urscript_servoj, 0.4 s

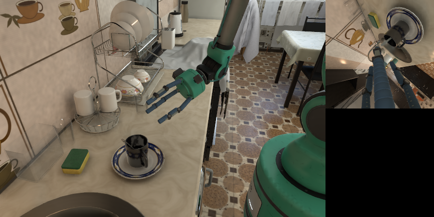R joints 46 7 36 121 79 75 -74, 512 -98 194, 61 73 -30, -19 -24 -95, 70. Torso joints 160. Camera 326 521 607, 21 -82 -53, -97 -24 0
servoj([0.8059, 0.1205, 0.6354, 2.1088, 1.3745, 1.3040, -1.2905])
rq_move(116)
set_torso([0.160])

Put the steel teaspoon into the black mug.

servoj([0.8206, 0.0807, 0.6040, 2.1270, 1.3232, 1.2626, -1.2294])
rq_move(115)
